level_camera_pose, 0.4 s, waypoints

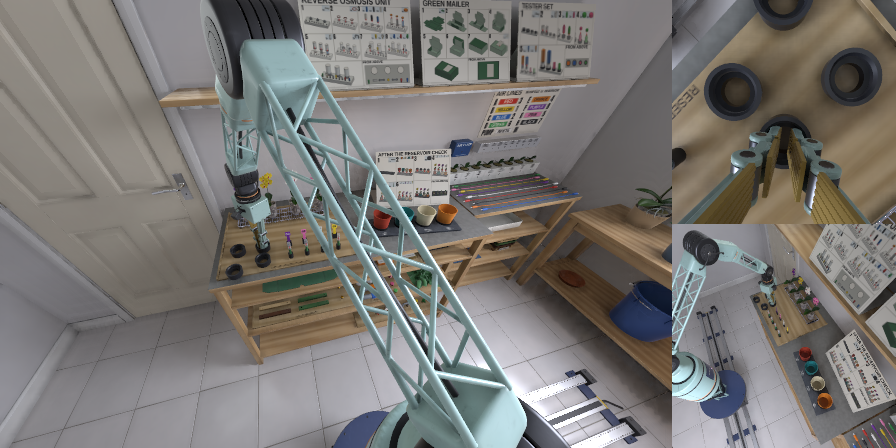R -323 698 693, -1 100 0, -79 -1 62, 14. Camera 744, 0 65 76, 100 0 0
R419674423499600500421499562014

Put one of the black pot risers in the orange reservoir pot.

R419668423499600500421499562014
